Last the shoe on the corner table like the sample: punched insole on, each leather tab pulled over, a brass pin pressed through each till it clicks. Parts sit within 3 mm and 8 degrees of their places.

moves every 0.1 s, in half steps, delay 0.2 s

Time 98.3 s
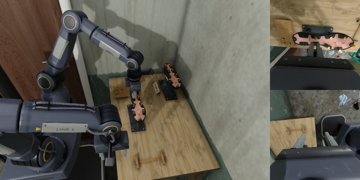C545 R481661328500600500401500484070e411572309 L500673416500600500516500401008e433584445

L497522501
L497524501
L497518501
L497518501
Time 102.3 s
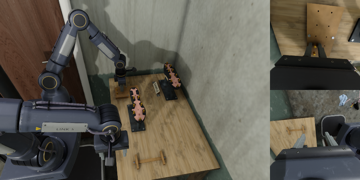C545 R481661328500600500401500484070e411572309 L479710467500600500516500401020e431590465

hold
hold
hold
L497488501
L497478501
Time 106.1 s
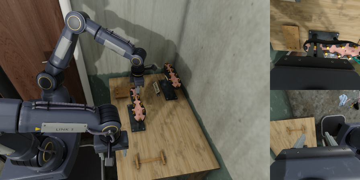C545 R481661328500600500401500484070e411572309 L504676428501600500516500401008e436586449

L497508501
L497500501502500501512
L497498501
hold
hold
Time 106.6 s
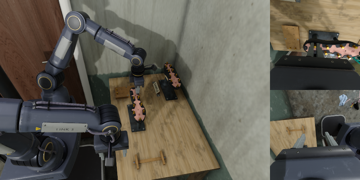C545 R481661328500600500401500484070e411572309 L504676428500600500516500401008e435586449

hold
hold
L497494501
L497478501
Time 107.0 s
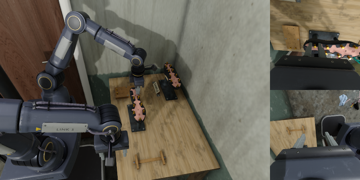C545 R481661328500600500401500484070e411572309 L504676428500600501516500401020e435586449

L496464502
L484462513
L465472527
L444484547
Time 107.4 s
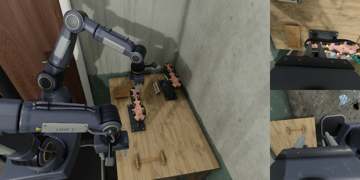C545 R481661328500600500401500484070e411572309 L504672428500600500516500401020e434585449

L428496560
L417508569
L415518568
L421536562
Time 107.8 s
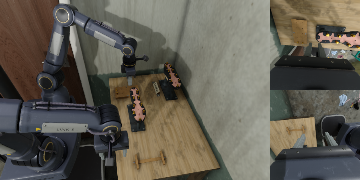C545 R481661328500600500401500484070e411572309 L494668438500600500516500401020e422580454

L428558555
L447580542
L463594530
L477602516
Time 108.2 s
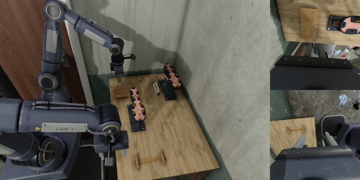C545 R481661328500600500401500484070e411572309 L476679453501600500516500401020e410578459

L488600507
L496586502
L498566499
L498544499
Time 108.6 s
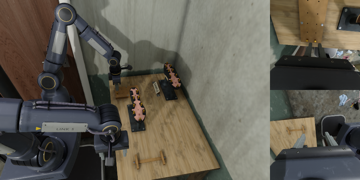C545 R481661328500600500401500484070e411572309 L472701456500600500516500401020e419582461

L498530499
L497516501
hold
hold
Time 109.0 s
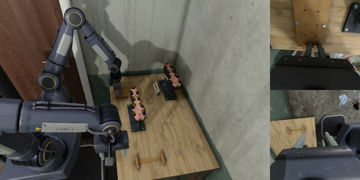C545 R481661328500600500401500484070e411572309 L472710456500600500516500401020e428586462

L498498499498500499480
hold
L500498500500500500500
hold
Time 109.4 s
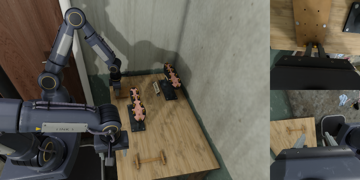C545 R481661328500600500401500484070e411572309 L472710456500600500516500401020e428587462

hold
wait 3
L498490499
L497478501
L497470501
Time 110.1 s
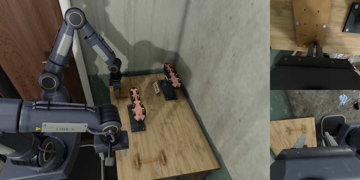C545 R481661328500600500401500484070e411572309 L472710456500600500516500401008e429587462

L498460499
L498440499
L498420499
L501404496
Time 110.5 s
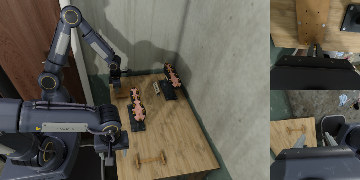C545 R481661328500600500401500484070e411572309 L472705457500600500516500401008e424584462

L507396490
L517398478
L532408464
L546426447
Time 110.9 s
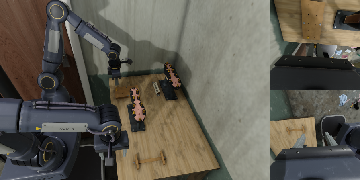C545 R481661328500600500401500484070e411572309 L473684455501600500516500401008e410578460

L557444435
L563466425
L566484424
L559498431
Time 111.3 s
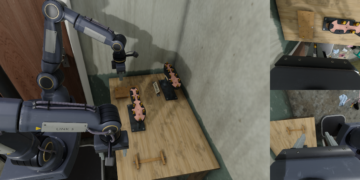C545 R481661328500600500401500484070e411572309 L482668444500600500516500401008e412577457

L549508442
L531520461
L515528481
L503518495
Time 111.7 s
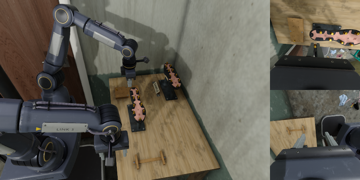C545 R481661328500600500401500484070e411572309 L495667429500600500516500401008e425580451

hold
hold
L497504501
L497512501
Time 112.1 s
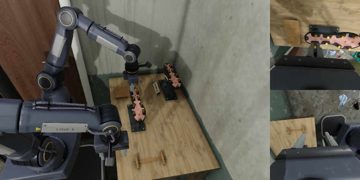C545 R481661328500600500401500484070e411572309 L497671427500600500516500401008e428582450

L497514501
L497514501
L499516502
L499518502
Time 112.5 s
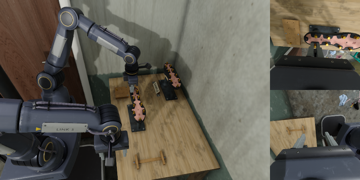C545 R481661328500600500401500484070e411572309 L497673427500600500516500401008e429582449

L497522501
L497524501
L497520501
hold
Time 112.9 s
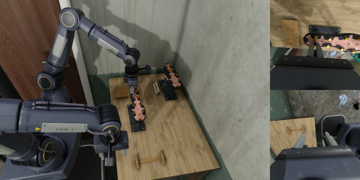C545 R481661328500600500401500484070e411572309 L497676427501600500516500401008e430583449

hold
L497508501
L497500501501500503512
L497498501
hold
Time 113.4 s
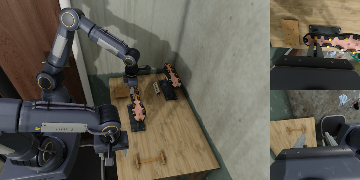C545 R481661328500600500401500484070e411572309 L497676427501600500516500401008e430583449

hold
hold
hold
L497494501
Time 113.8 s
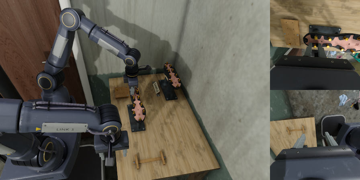C545 R481661328500600500401500484070e411572309 L497676427500600500516500401020e430583449

L497480501
L496466502
L489464512
L479472527
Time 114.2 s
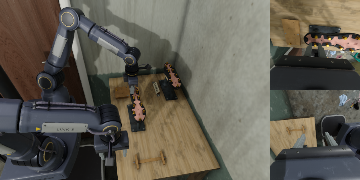C545 R481661328500600500401500484070e411572309 L497674427500600500516500401020e429582449

L463484547
L449494567
L443500577
L439504582
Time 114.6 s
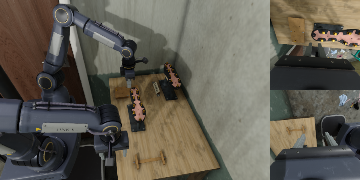C545 R481661328500600500401500484070e411572309 L491668435500600500516500401020e423580452

L438514581
L440530580
L447550570
L455570559
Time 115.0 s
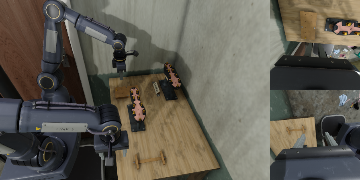C545 R481661328500600500401500484070e411572309 L481670450500600500516500401020e410577458

L469584539
L480594525
L489594512
L495590504
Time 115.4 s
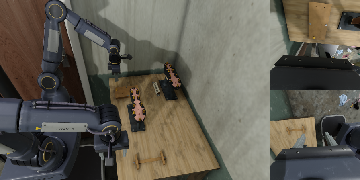C545 R481661328500600500401500484070e411572309 L471687464500600500516500401020e410579461

L498570499e548526518
L498554499
L498538499
L498526499
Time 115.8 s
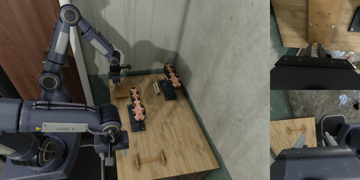C545 R481661328500600500401500484070e411572309 L471705465499600500517500401020e422584465

L498514499
hold
hold
L497498501500500500480
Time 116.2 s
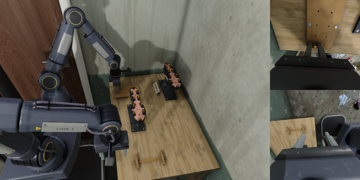C545 R481661328500600500401500484070e411572309 L471710465500600500516500401020e426587466

hold
hold
hold
hold
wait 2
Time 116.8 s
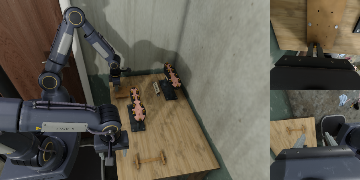C545 R481661328500600500401500484070e411572309 L471710465500600500516500401009e426587466

hold
L500488500
L498478499
L498468499
L498458499
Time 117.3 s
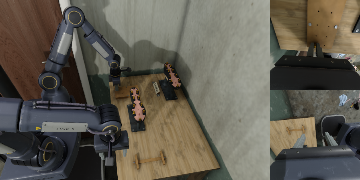C545 R481661328500600500401500484070e411572309 L471709465500600500516500401008e426587466

L500436500
L500412500
L502400494
L509396487
